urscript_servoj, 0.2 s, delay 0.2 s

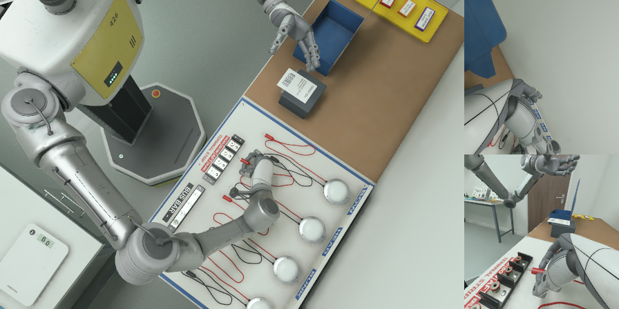R joints 82 43 -120 80 -3 49 96, 543 -58 41, -50 16 -85, 12 99 11, 1, tips 17 36 122, 19 60 123, 7 48 68, -11 46 60. L joints 11 42 9 126 -110 49 -82, 547 188 329, 30 -95 9, -90 -25 35, 104, tips 9 10 133, 25 -112 135, 6 -113 135, -11 -113 131. Torso joints 765. Base. Camera 568 -260 1093, -7 19 -98, 90 43 2
servoj([1.4351, 0.7542, -2.0857, 1.3878, -0.0472, 0.8622, 1.6823]) # right
rq_move(251) # right
set_thumb([0.017, 0.036, 0.122]) # right
set_index([0.019, 0.060, 0.123]) # right
set_middle([0.007, 0.048, 0.068]) # right
set_ring([-0.011, 0.046, 0.060]) # right
servoj([0.1835, 0.7259, 0.1585, 2.1934, -1.9144, 0.8628, -1.4342]) # left
rq_move(0) # left
set_thumb([0.009, 0.010, 0.133]) # left
set_index([0.025, -0.112, 0.135]) # left
set_middle([0.006, -0.113, 0.135]) # left
set_ring([-0.011, -0.113, 0.131]) # left
set_torso([0.765])
set_base([0.000, 0.000, 0.0000])

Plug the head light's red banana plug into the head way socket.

servoj([1.4318, 0.7685, -2.0609, 1.4021, -0.0706, 0.8681, 1.6211]) # right
rq_move(255) # right
set_thumb([0.016, 0.042, 0.120]) # right
set_index([0.020, 0.054, 0.121]) # right
set_ring([-0.012, 0.046, 0.060]) # right
set_base([0.000, 0.000, 0.0001])
